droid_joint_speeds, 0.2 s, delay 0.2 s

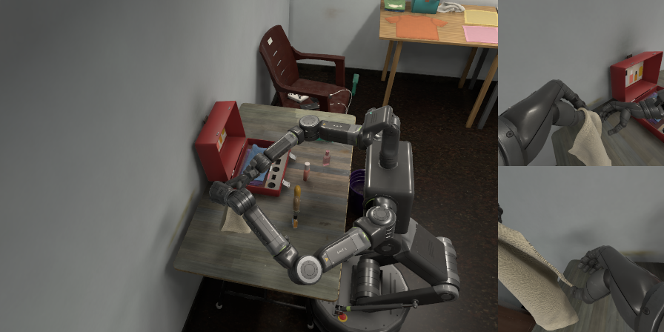R joints 89 18 -89 76 65 -22 89, 637 118 927, -3 84 -54, 100 4 0, 40, tips 15 19 124, 21 75 125, 4 75 125, -13 76 121, -27 77 109. L joints 90 47 -53 83 90 -64 26, 624 198 1091, 8 -54 -84, -95 21 -22, 0, tips 15 -40 125, 21 -51 126, 8 -51 126, -13 -47 122, -28 -49 109. Torso joints 214. Base. Camera 248 1167 2257, 19 -68 -71, -97 -23 -4

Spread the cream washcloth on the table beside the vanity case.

[-0.08, -0.14, 0.01, -0.10, -0.28, -0.01, 0.23, 0.58, 0.000, 0.000, 0.000, 0.000, 0.000, 0.000, 0.000, 0.000, 0.000, 0.000, 0.000, 0.000, 0.000, 0.000, 0.000, -0.02, 0.00, 0.00, 0.00, 0.00, 0.01, -0.01, 1.00, 0.000, 0.000, 0.000, 0.000, 0.000, 0.000, 0.000, 0.000, 0.000, 0.000, 0.000, 0.000, 0.000, 0.000, 0.000, 0.005, 0.000, 0.000, 0.00]
